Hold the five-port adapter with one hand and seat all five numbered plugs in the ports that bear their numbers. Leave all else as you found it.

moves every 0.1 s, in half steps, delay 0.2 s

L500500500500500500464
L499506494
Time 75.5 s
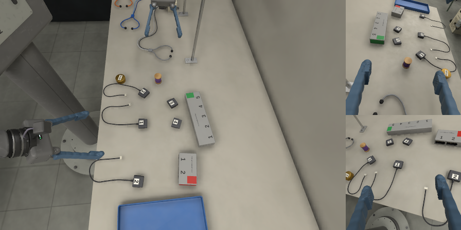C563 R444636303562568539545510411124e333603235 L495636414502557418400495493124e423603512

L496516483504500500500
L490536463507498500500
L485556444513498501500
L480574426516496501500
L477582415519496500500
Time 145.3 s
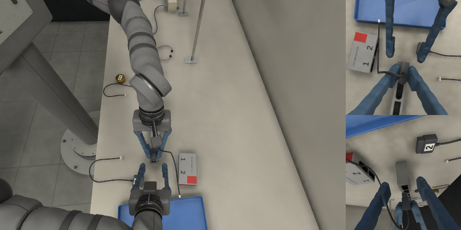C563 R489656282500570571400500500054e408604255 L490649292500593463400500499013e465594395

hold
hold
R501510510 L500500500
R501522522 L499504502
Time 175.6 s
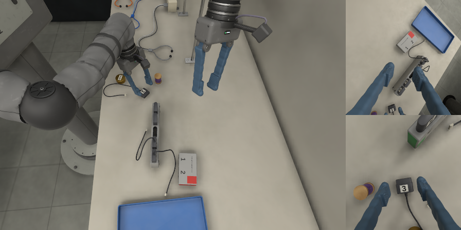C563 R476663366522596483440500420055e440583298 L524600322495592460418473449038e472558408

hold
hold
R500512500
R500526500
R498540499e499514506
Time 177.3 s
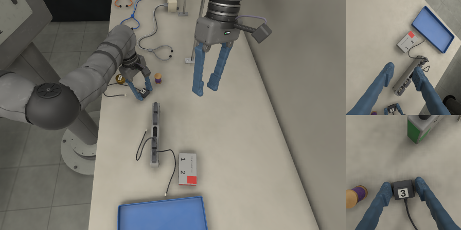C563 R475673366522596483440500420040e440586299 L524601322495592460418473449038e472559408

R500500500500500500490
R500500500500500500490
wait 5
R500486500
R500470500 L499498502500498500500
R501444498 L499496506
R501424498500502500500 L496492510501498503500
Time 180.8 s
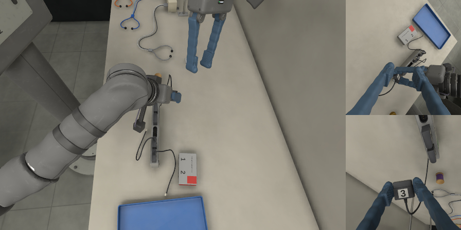C563 R504632335539580545409526531039e414600258 L519591333494591459423470443038e476557424

R535470463532536498500 L495498509
R535470463532536498500 L495506504501498503500
R536470461532536498500 L494530491501498503500
R536470461532534501500 L494554480
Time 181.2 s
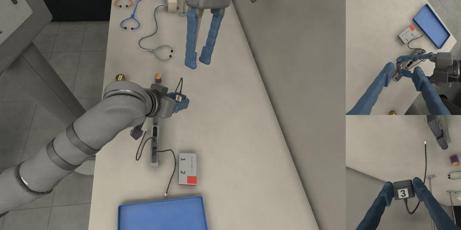C563 R510627329549571551418518554039e409605257 L518590335495591459424470442038e476557426

R535472463531534500500 L494576468
R531474465531532500500 L494582464
R525478471524526499500 L495572466
R518484478517518499500 L496554476
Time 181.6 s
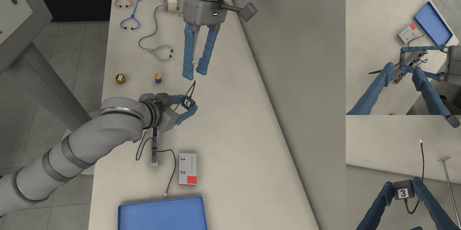C563 R516622322559562552431506572039e406610257 L517600332494591459425469442038e476561425

L498530487
R505496496503506499500
hold
hold
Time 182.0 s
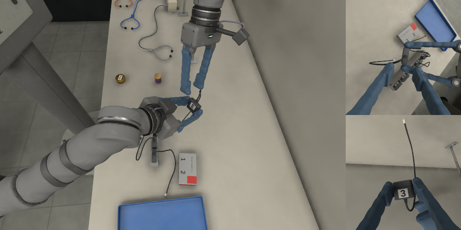C563 R519619319565556551439498579039e404613257 L517608328494591459425469442038e476567422

hold
hold
hold
hold
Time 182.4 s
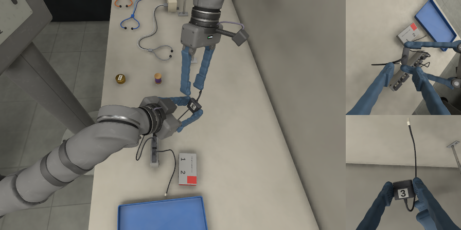C563 R519619319565556551440499580039e404613257 L517608327494591459425469442038e476567422

hold
hold
hold
hold
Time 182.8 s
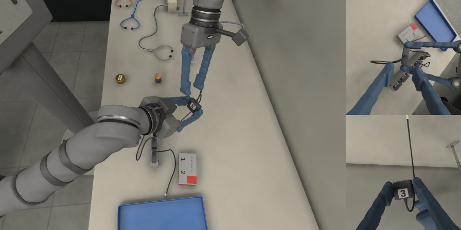C563 R519619319565556551440499580039e404613257 L517608328494591459425469442038e476568422

hold
hold
hold
hold
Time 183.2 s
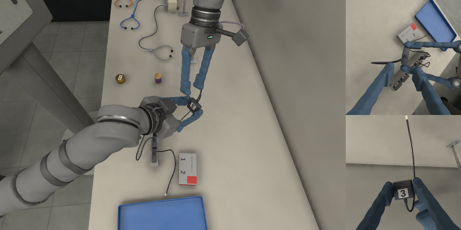C563 R519619319565556551440499580039e404613257 L517608328494591459425469442038e476568422

hold
hold
hold
L497502501500500500490
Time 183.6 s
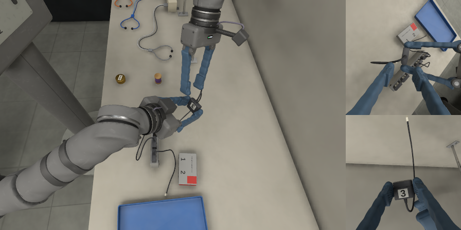C563 R519619319565556551440499580039e404613257 L517608328494591459425469442038e476568422

L496506500
L493508500497500501500
L494510499
L502510489496502502500
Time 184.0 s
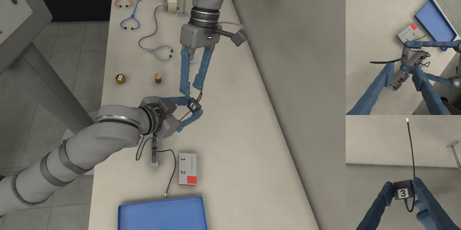C563 R519619319565556551440499580039e404613257 L516609327494591459425469442038e476568423

L512508477497502501500
L522508464
L525510459
L519518465
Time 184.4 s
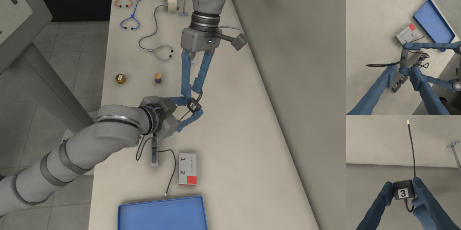C563 R519619319565556551440499580039e404613257 L517611325493590458425467443028e476569422

L509528475
L501532487
L498528492
L498518496
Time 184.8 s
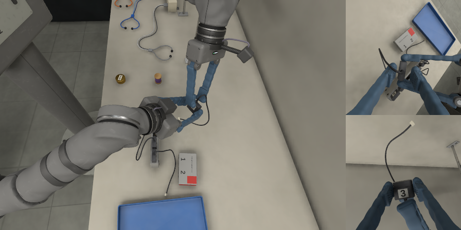C563 R519619319565556551440499580039e404613257 L520614320493590458425467443028e475569413

hold
hold
L500500500500500500472
L500500500
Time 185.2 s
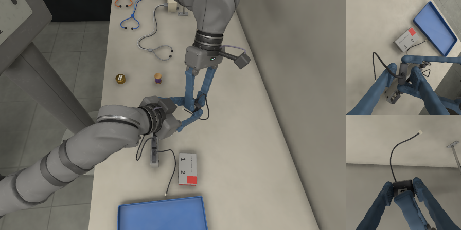C563 R519619319565556551440498580039e404613257 L519617319493590458425467443028e474571413

hold
hold
hold
hold
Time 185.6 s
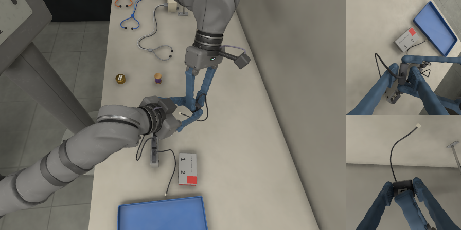C563 R519619319565556551440498580039e404613257 L519617319493590458425468443014e474571413

hold
hold
hold
hold
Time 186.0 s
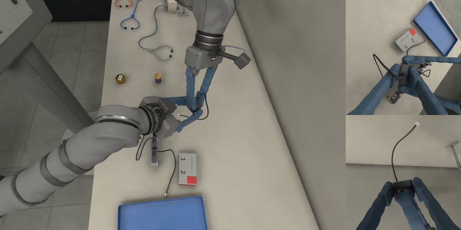C563 R519619319565556551440498580039e404613257 L519617319493590458425468443013e474571413

R502502501500500500515
hold
hold
hold
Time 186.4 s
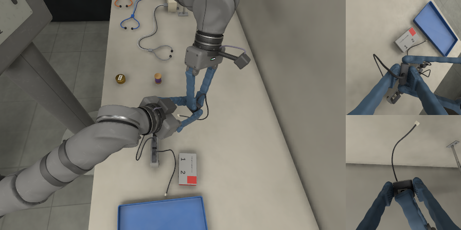C563 R519619319565556551440499580039e404613257 L519617319493590458425468443013e474571413

R500498500
R491492495
R482484487
R464474471500498500500
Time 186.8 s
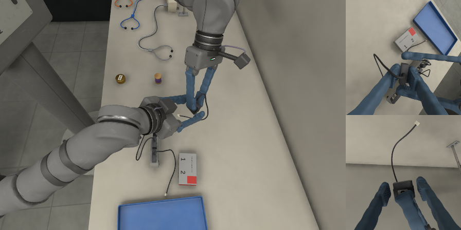C563 R519619319565556551440498580054e404613257 L519617319493590458425467443013e474571413

R447470456500494500500 L497502501500502500500
R437484442499486502500 L487506499500508496500
R434508436496476502500 L474514496502516492500
R436540432496468502500 L458522493504526486500
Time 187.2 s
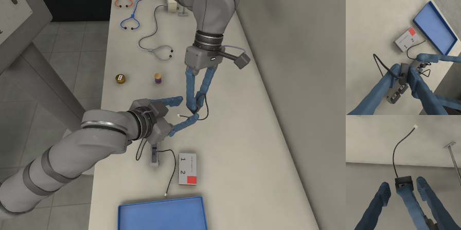C563 R514616315565556551439499579054e400612253 L519617319493590457424467443013e474571413

R438564429493460503500 L442528490506534483500
R440576430493456503500 L433534491508540479500
R441580428493454503500 L428536491508542479500
R441580428493454503500 L428536491508542479500
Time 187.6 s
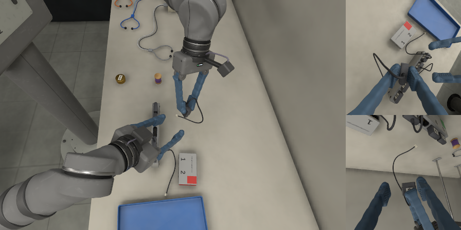C563 R501622302553559561424500565054e390610246 L512621318495592461414476455013e475573415

R441580428493454503500 L429536489507542481500
R441580428493454503500 L431538490507542481500e500514500
R441582428493454503500 L434542490507540481500e499518497
R452580437492456502500 L444554491506534483500
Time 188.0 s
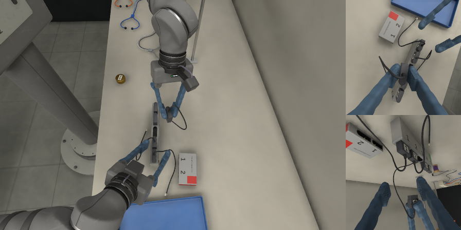C563 R491636290534562571410501543054e386608243 L499627316498594466403490478013e475575417

R468574452492456502500 L458568493505526489500
R498564477492458502500 L476580497501514494500
R525554501493462503500 L488586500
R537538516493470503500 L497572501501502498500
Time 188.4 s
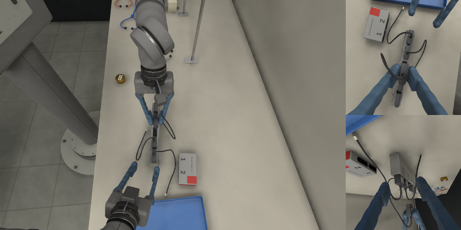C563 R483649279514565575402501518054e390605243 L490637315500595470400499497013e475578417

R535524519494478501500 L499552502
R523514512496486500500 L498528499
R511506505496494500500
L500504500
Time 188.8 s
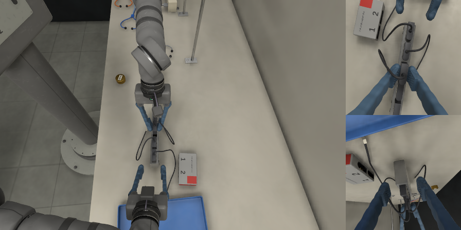C563 R489656281500567575400500501054e407601253 L489649315501595470400500498013e474585416

R502500501
hold
hold
hold
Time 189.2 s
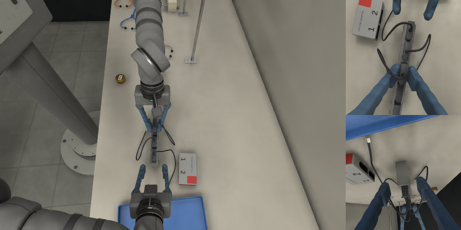C563 R490656282499568574400500499054e410600255 L489650315501595470400500498013e474586416

R501510510 L500502500
R501520522 L500504500
R501534536 L500508500
R499542544 L500510500
R500540542 L499512502
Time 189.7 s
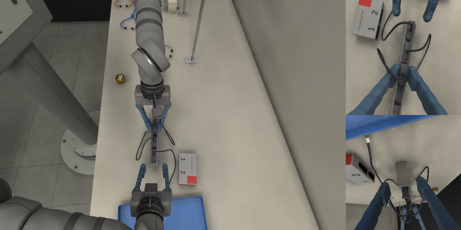C563 R490658283499568573400500499054e410601255 L489650315501595470400500498013e474586416

R499530532 L499512502
R500518519 L499510502
R499508509 L500508500
hold
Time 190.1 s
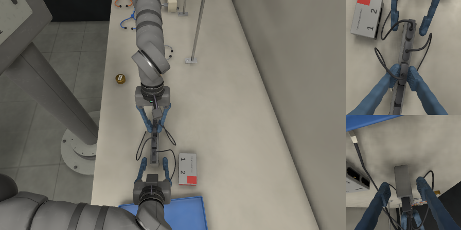C563 R490664290499568573400500499054e409606257 L489652315501595470400500498013e474587416

hold
R500500500
R500500500500500500460
R500500500500500500460 L500500500499502502500
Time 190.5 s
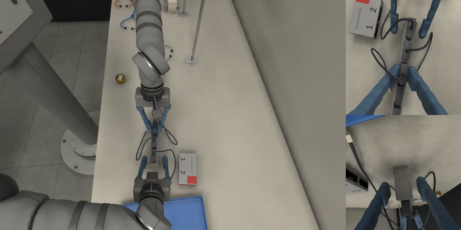C563 R490665291499568573400500499054e409606257 L489653315501595470400500498013e474588416

R500500500500500500460
hold
hold
R500500500500500500460
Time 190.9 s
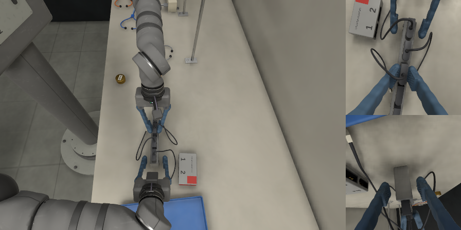C563 R490665291499568573400500499054e409606257 L489653315500595470400500499013e474588416

R500500500500500500490
R500500500500500500490
R500500500500500500490
hold
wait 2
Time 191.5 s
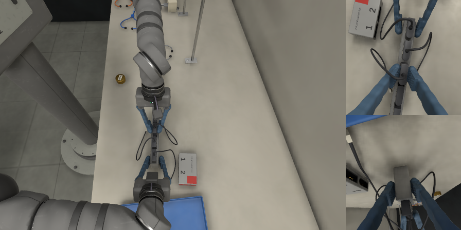C563 R490665291499568574400500499029e409606257 L489653315500595470400499499013e474588416

hold
L500498500499500497500
L500500500
L500502500
L500506500
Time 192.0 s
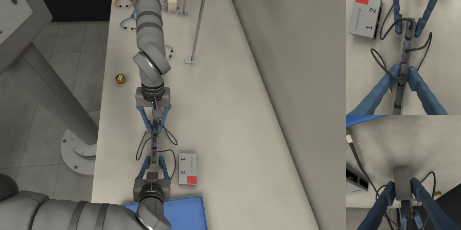C563 R490665291499568573400500499029e409606257 L489653315500595470400500499013e474588417

L500512500
L500518500
L499524497
L499528497
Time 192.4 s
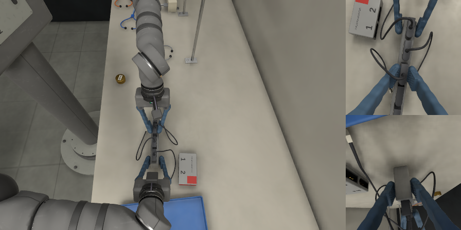C563 R490665291499568573400500499029e409606257 L489654315501595470400501499013e474588417

L499526497
L499524497
L501516498
L500506500
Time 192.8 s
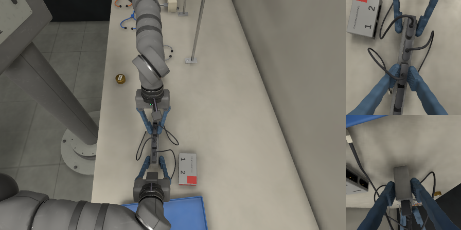C563 R490665291499568573400500499029e409606257 L489656315501595470400501499013e473590416

L500500500
L500498500
L500496500
hold
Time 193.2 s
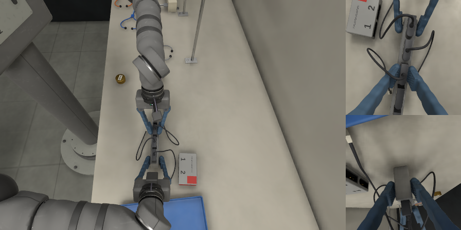C563 R490665291499568573400500499029e409606257 L489656315501595470400501499013e473590417

hold
hold
hold
L498494499
hold
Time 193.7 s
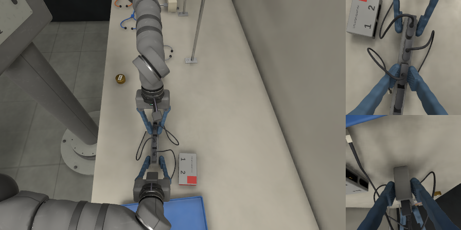C563 R490665291499568574400500499029e409606257 L489656315501595470400501499013e473590417

hold
L500494500
hold
hold
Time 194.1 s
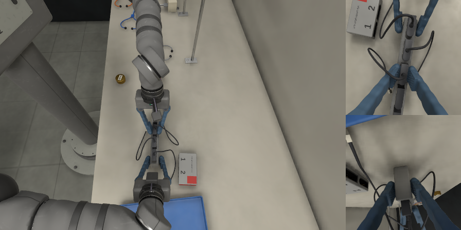C563 R490665291499567574400500499029e409606257 L489656315501595470400501499013e473589416

L500496500
hold
L500496500500500500517
hold
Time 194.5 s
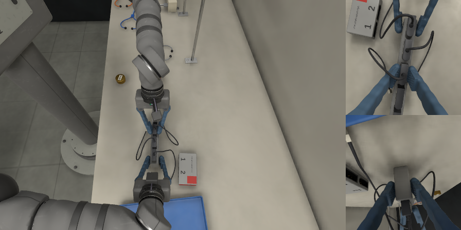C563 R490665291499567574400500499029e409606257 L489655315501595470400501499013e473589416

hold
hold
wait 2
L501498506
L499490513
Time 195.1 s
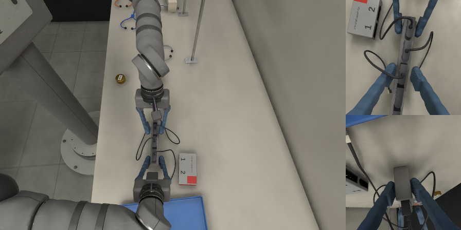C563 R490665291499568574400500499029e409606257 L489655315501595470400501499030e473589416

L499472525
L499452539
R500496500 L500434545500500500540
R498494499 L502422546499502497540
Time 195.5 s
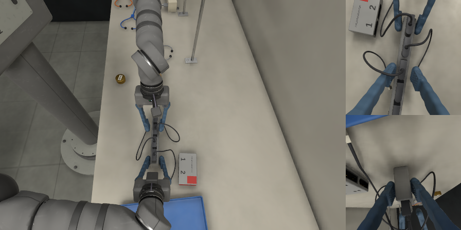C563 R490665291499568574400500500029e409606257 L489652317501595470400501499030e474588418

R498478499 L494426536500510496540e510460534
R497462501502502504500 L490438520502520492540
R491454499508506510500 L488450504505528489540
R481454500516510517500 L486460492505534484540
